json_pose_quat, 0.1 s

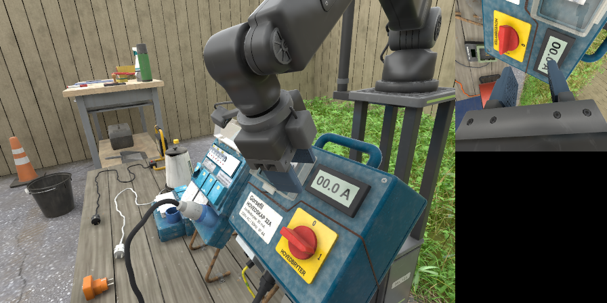R 473 142 495, -48 -5 -87, -78 -43 45, 46. Camera 695 407 654, -38 -86 -35, -90 43 -7
{"arm": {"position": [0.473, 0.142, 0.495], "rotation": [0.154, 0.822, -0.512, -0.198], "gripper": 0.046}}

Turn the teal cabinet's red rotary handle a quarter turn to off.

{"arm": {"position": [0.485, 0.142, 0.475], "rotation": [0.167, 0.776, -0.568, -0.218]}}
